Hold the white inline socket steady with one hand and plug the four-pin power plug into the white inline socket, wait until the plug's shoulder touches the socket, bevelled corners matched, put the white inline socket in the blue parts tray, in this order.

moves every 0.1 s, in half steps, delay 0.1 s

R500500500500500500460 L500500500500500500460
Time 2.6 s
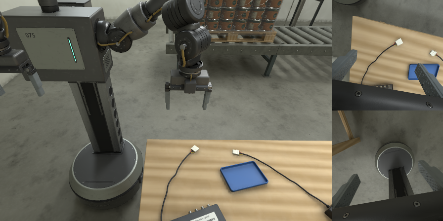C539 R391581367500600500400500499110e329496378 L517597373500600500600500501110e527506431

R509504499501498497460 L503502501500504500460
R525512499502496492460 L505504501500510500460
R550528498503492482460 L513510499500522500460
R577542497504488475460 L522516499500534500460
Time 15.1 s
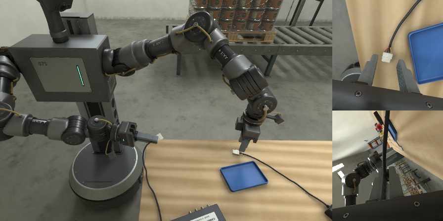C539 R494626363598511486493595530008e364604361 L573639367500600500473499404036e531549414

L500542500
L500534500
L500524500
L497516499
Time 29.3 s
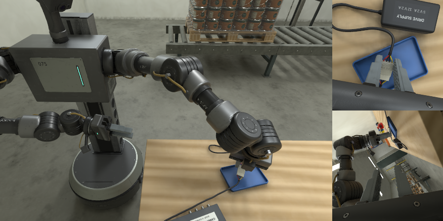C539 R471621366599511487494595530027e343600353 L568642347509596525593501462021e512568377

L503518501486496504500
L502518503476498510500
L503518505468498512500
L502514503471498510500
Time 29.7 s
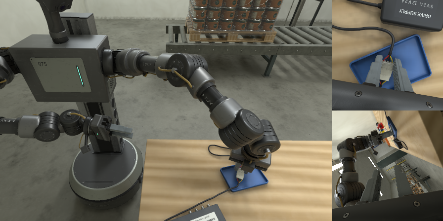C539 R471621365599510487494595530027e343600353 L568646347504599513593501463021e522564388

L500510500479498508514
L502508499489498504512
hold
hold
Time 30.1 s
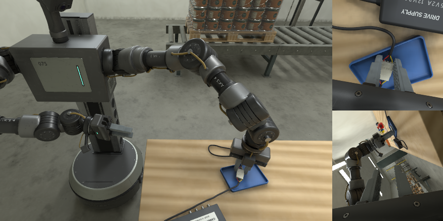C539 R471621366599510487494595530027e343600353 L568647347500600500593500463032e527563396

hold
hold
hold
hold
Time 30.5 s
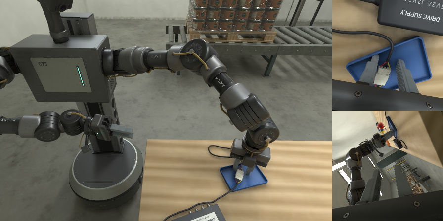C539 R471621366599511487494595530027e343600353 L568647347500600500593500464033e527563396

hold
L498494501
L498486501
L498472501
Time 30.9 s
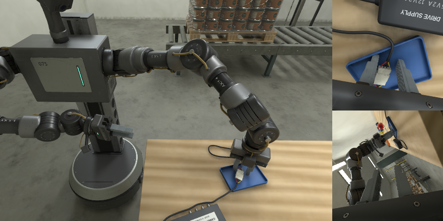C539 R471621366599511487494595530027e343600353 L568647347500600500593500464033e527562396

L500462500
L500448500
L500438500
L499430498
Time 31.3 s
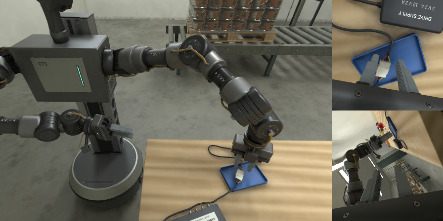C539 R471621366599511487494595530027e343600353 L568639347500600500593500464033e525557395

L498432501
L498446501
L500464500
L500482500
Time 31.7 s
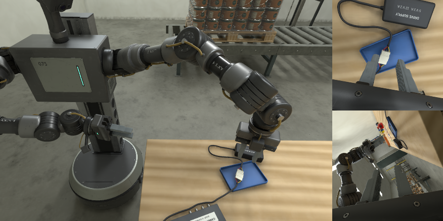C539 R471621366599511487494595530027e343600353 L568627347500600500593500464033e522553394

L500494500
hold
hold
hold
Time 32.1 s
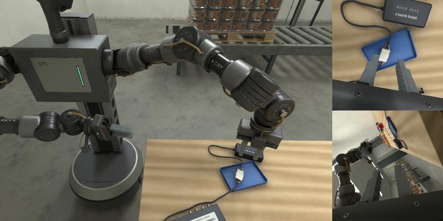C539 R471621366599511487494595530027e343600353 L568625347500600500593500464033e521552393

hold
hold
hold
hold
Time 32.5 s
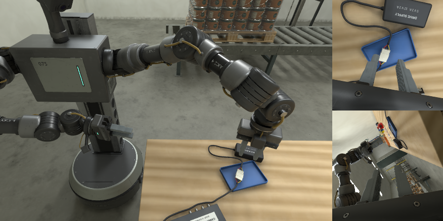C539 R471621366599511487494595530027e343600353 L568625347500600500593500464033e521552393

hold
hold
hold
hold
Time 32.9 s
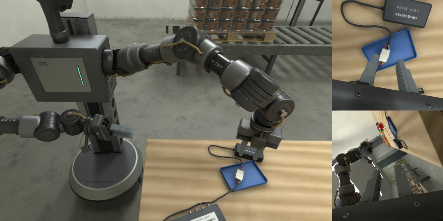C539 R471621366599511487494595530027e343600353 L568625347500600500593500464033e521552393

hold
hold
hold
hold
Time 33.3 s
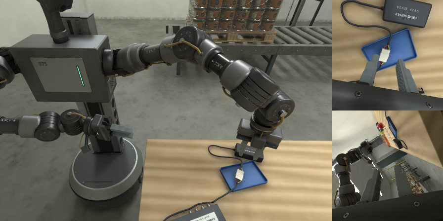C539 R471621366599511487494595530027e343600353 L568625347500600500593500464033e521552393

done
